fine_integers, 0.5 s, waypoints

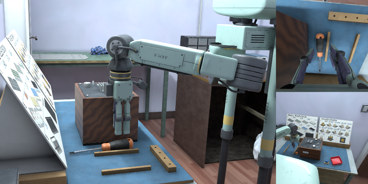R 665 160 94, 0 0 -100, -11 99 0, 48. Base. Camera 869 1120 441, -25 -94 -24, -97 25 4
66508,16036,9423,1728,-31331,44,4777,0,0,0

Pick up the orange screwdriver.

66428,16039,7833,1080,-31340,25,4776,-8,14,-1
